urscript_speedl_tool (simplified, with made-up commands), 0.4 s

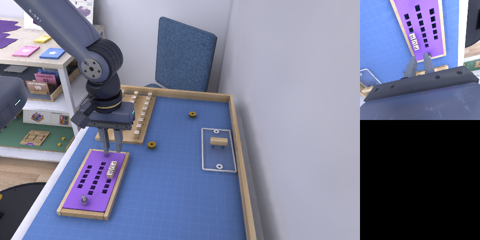R -143 436 464, 0 100 0, -100 0 8, 21. Base. Camera 518, 3 60 80, 100 -5 0

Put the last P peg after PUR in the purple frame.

speedl(in_tool([-0.227, 0.020, 0.004, 0.00, 0.00, 0.00]), a=5)
rq_move(207)
set_base([0.000, 0.000, 0.000])
